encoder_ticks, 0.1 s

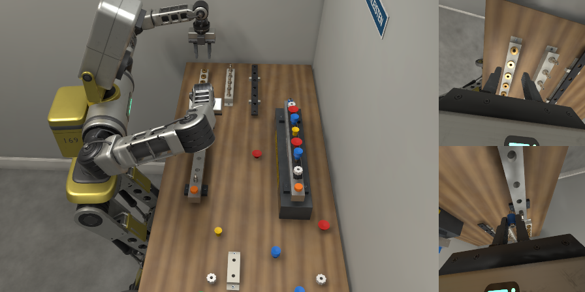R joints 114 11 -109 107 -74 43 8, 358 111 136, 6 47 -88, -99 12 0, 16. L joints 73 91 -64 94 -89 99 -93, 351 524 131, 0 0 -100, 99 -12 0, 44. Torso joints 386. Base. Camera 354 -1013 1113, 3 70 -71, 100 -5 -2
3350,2175,813,3269,1206,2534,2139,16,2875,3080,1324,3117,1032,3177,985,44,386,0,0,2048

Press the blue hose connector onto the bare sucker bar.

3344,2063,831,3177,1214,2537,2167,0,2876,3080,1325,3116,1033,3178,985,44,386,0,0,2048
